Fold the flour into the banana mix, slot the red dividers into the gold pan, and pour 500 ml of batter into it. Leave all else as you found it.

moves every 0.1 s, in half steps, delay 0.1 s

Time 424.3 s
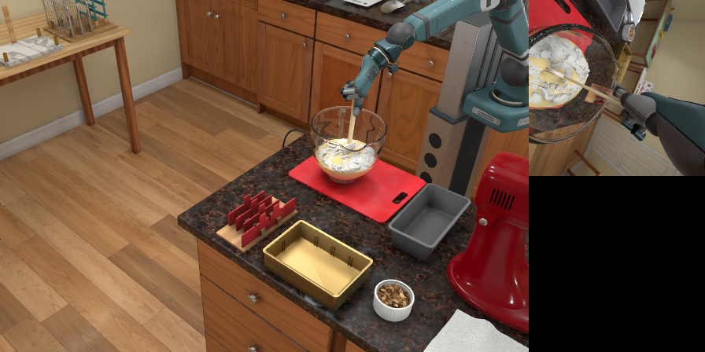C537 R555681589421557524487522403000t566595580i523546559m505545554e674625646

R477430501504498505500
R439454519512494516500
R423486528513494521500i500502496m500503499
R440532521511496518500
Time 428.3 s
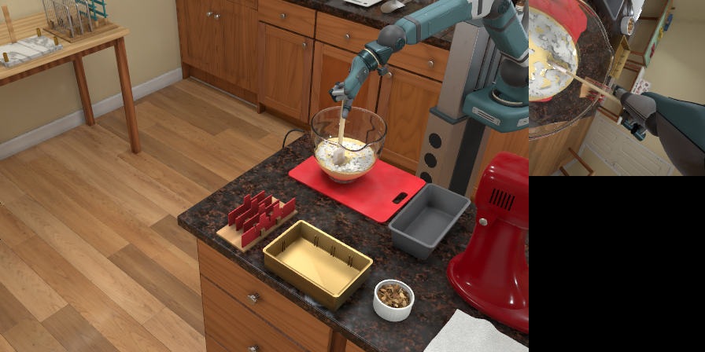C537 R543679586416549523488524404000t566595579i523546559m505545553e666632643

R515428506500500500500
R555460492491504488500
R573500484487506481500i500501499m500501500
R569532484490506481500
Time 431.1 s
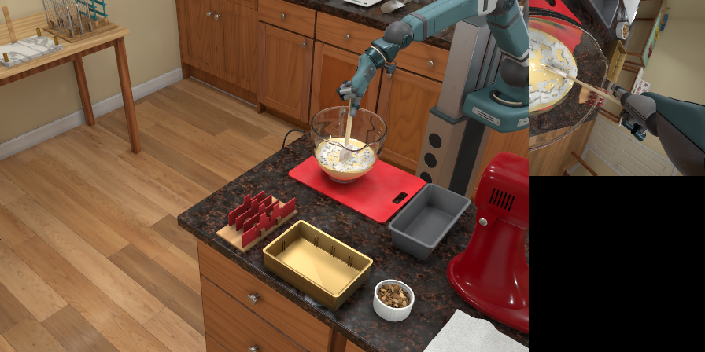C537 R552678584421557523487521403000t566595579i523546558m505545553e671628644

R495430509503500502500i500502497m500503499
R476452519508498507500
R476476519508498507500i500501499m500501499
Ri501501498m500502499
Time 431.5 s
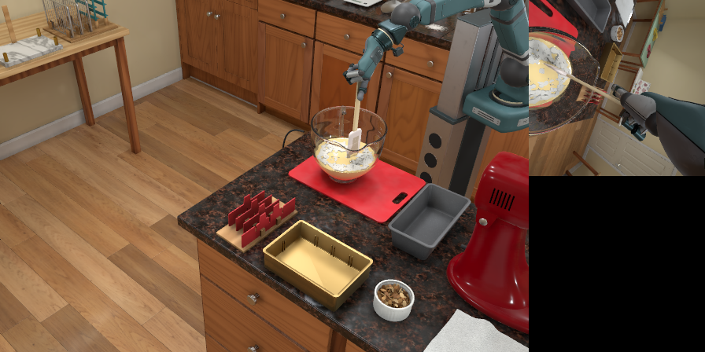C537 R552666588420555524487523404000t566595579i522546558m505545553e673626646

Ri501502497
Ri501501497
R499500502
hold
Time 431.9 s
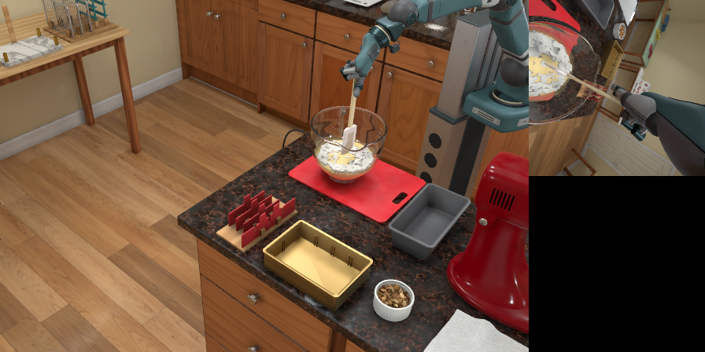C537 R551665588420555524487524404000t566595579i523546558m505545553e673626646

R497500514503500504500
R491502536508498507500
R489520549509498508500
R491548545509498508500
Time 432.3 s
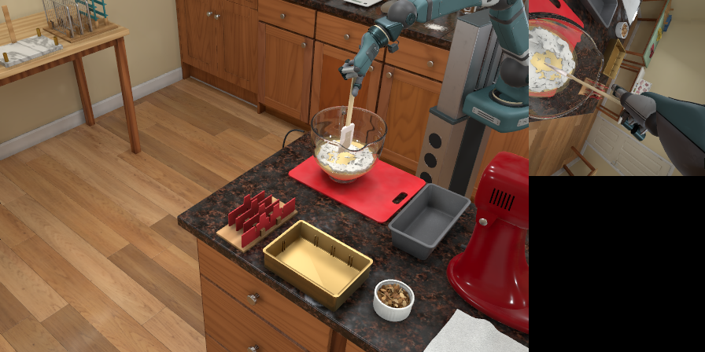C537 R550666592418552525487526404000t566595579i523546558m505545553e673626647

R503568523503500502500
R520576497497502494500
R541548472492504486500
R558506457486506481500i500501499m500501500
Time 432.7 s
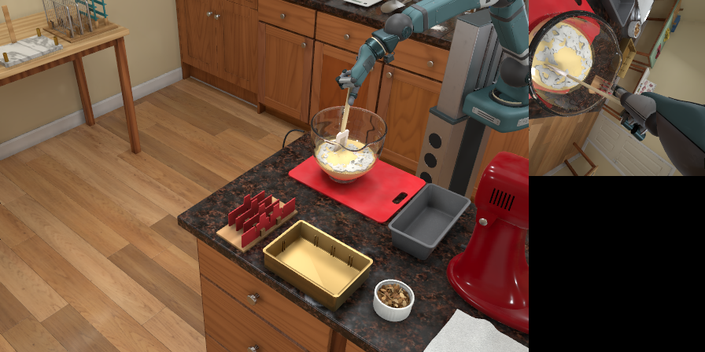C537 R552680596418552526487528405000t566595579i523546558m505545553e675624648

R548460460488506484500
R517426478494502494500
R470428488502498505500
R427454491506494515500
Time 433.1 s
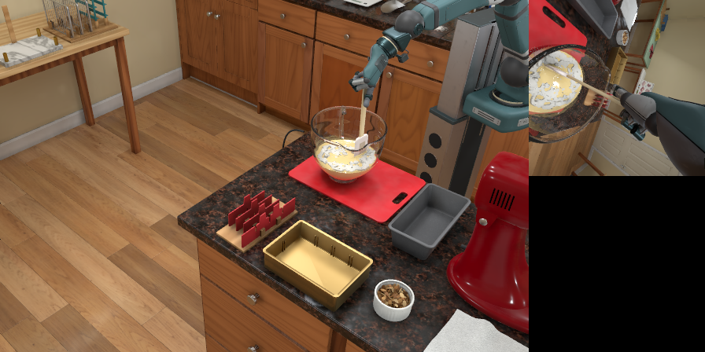C537 R559673590423559524486522403000t566595579i523546559m505545554e678623648

R412494489507494520500
R422524493505494519500i500502496m500503498
R457550492
R495572488499500502500
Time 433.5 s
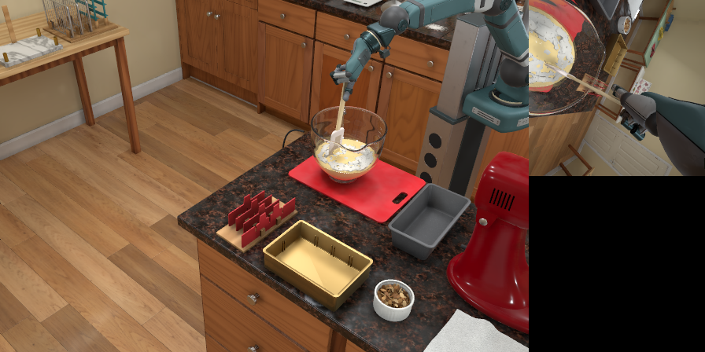C537 R543669589416549524487525404000t566595579i523546559m505545554e667630644

R531562474493502492500
R558526457485504482500
R555476460486506485500i500501499m500501499
R533434477491504491500
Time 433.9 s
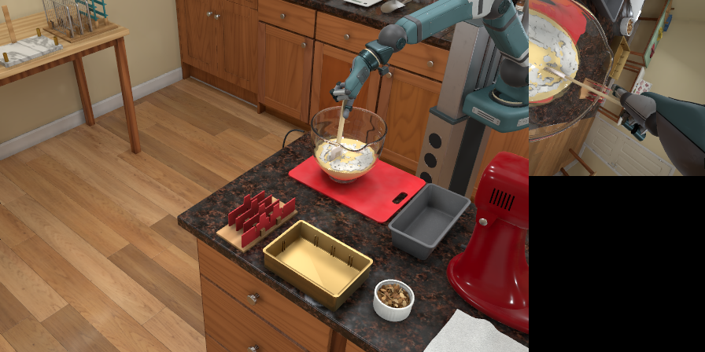C537 R547680584419554522487521403000t566595579i523546558m505545553e668631642

R500426512502500501500
R474448547512496511500
R464484565516496516500i501502496m500503499
R466518561515496513500
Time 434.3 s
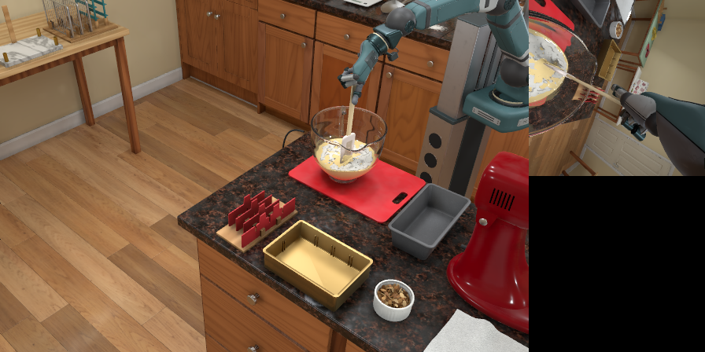C537 R549668585419554523487522403000t566595579i523546559m505545553e670629644

R481552538509498508500
R500580512502500501500m500502499
R528574483493502492500
R558546459485504482500
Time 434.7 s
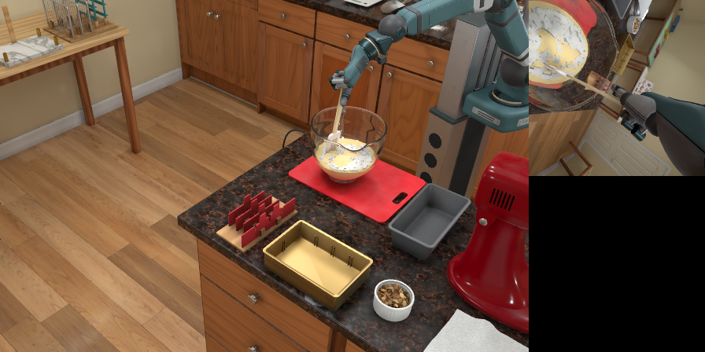C537 R545677593416547525487528405000t566595579i523545558m505545553e669628646

R566496452484506480500i500501499m500501499
R555448460487506481500
R525422484495502493500
R492428514503500502500
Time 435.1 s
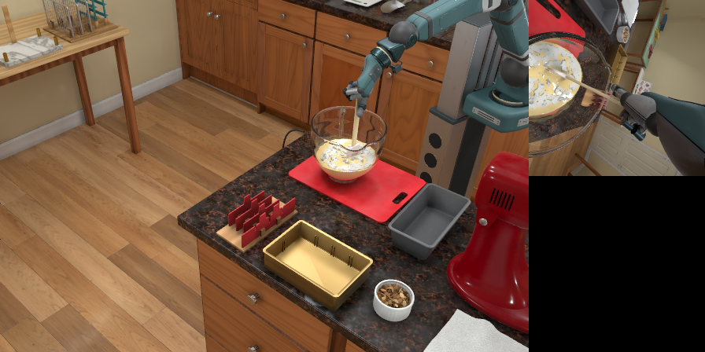C537 R556678585423559523487520403000t566595579i523545559m505545553e674626645

R465450542512496511500i500502496m500503499
R448478560517494519500
R456520553516496516500
R477564533509498509500i500502497
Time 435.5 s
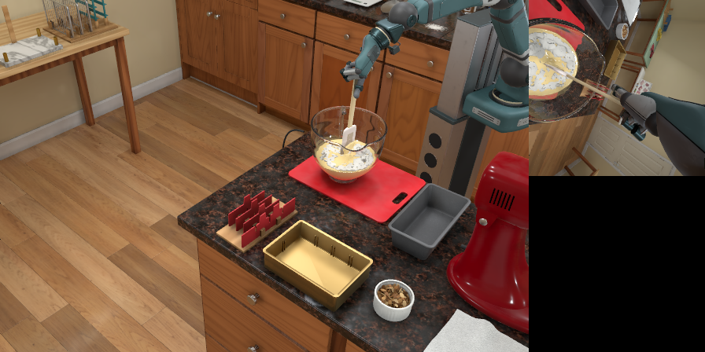C537 R551667592418552525487526404000t566595579i523545558m505545553e673625647

R508578502498500499500
R537566475491504488500
R555522460486506483500i500501499m500501499
R558476457486506481500
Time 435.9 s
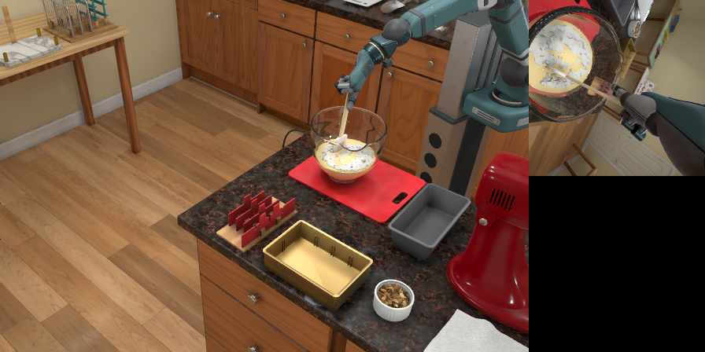C537 R552681593419553525487526404000t566595579i523545558m505545554e674625647

R534440468491504488500
R499424486498500499500
R455438502506496510500
R420466512512494520500i501503496m500503499
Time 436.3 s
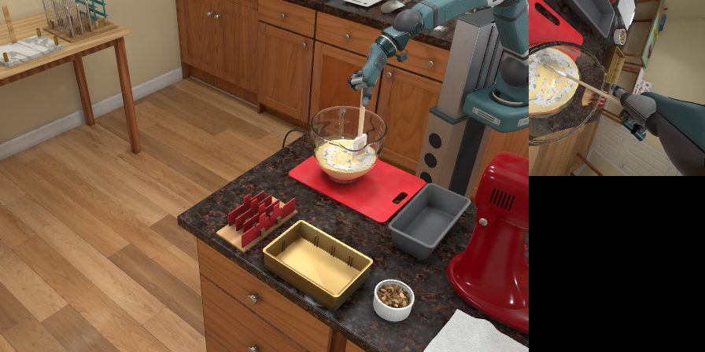C537 R556669588422558524487522403000t566595580i522545559m505545553e674625646

R421510510512494520500
R448550507506496515500
R489570496500500504500i500502497
R522572480494502494500
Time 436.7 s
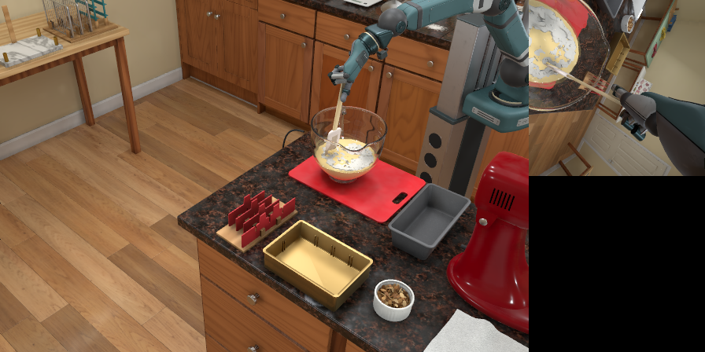C537 R543671590416548524487526404000t566595579i523546558m505545554e668630645

R546542464487504486500
R561498452486506481500i500501497
R550452464488504484500i500501499m500501500
R525422484m500501499
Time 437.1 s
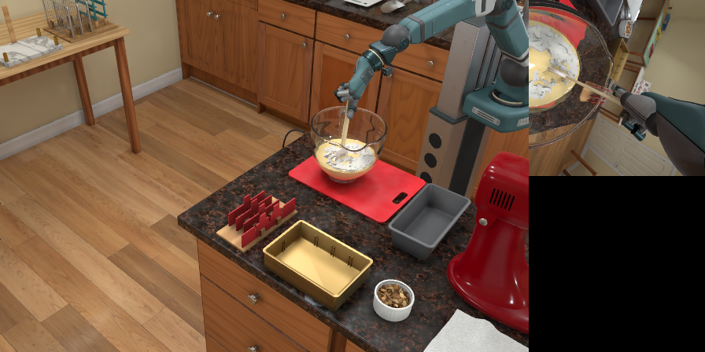C537 R550680584420556522487520403000t566595579i523546558m505545554e670629643

R497424510502500501500
R483452527508498507500
R483478527508498507500
R489492515i501502496m500503498
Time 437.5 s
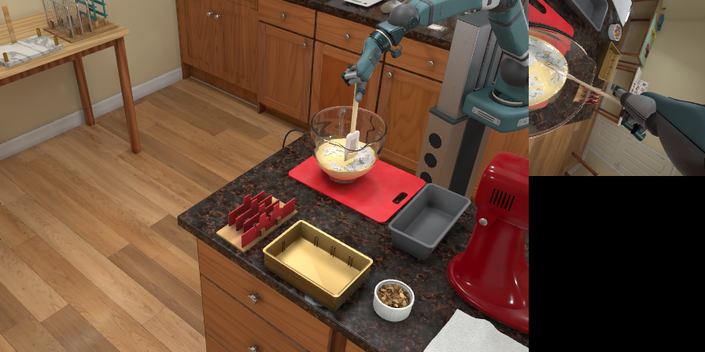C537 R552667585421556523487521403000t566595579i523546559m505545554e672627644

hold
Rm500502499
Ri500502497
hold
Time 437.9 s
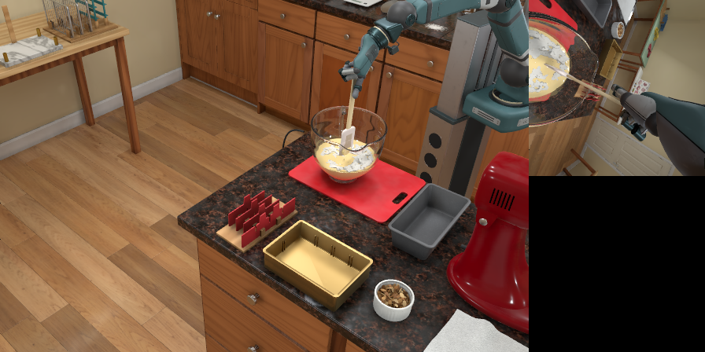C537 R550665587420555523487522403000t566595579i523545558m505545553e671627645

hold
R513510489497500496500
R521526482494502494500
R515556486
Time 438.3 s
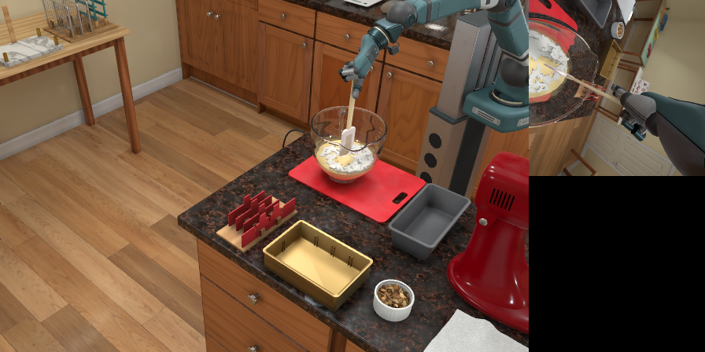C537 R551666586420556523487522403000t566595579i523545558m505545553e672627644

R502580497
R479572513504498505500
R460544530511496513500
R446498543515494518500i500501499m500501500
